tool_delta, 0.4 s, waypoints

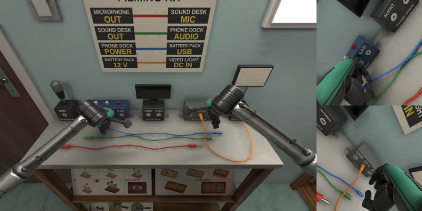R 214 417 414, 28 96 3, 0 -3 100, 6, tips 17 31 107, 18 62 108, 7 43 74, -10 40 66, -21 39 60. L -219 474 429, -28 96 5, -9 2 -100, 0, tips 17 -37 107, 19 -53 108, 6 -44 66, -10 -42 59, -21 -41 54. Base. Head 0 34. Camera 497, 0 63 78, 100 0 0

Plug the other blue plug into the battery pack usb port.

R572502485500500500501i500500500m499500499l500500500 L433506519500500500500t501496498i500503498m500500500r500500500l501500500 B500501500 E500499
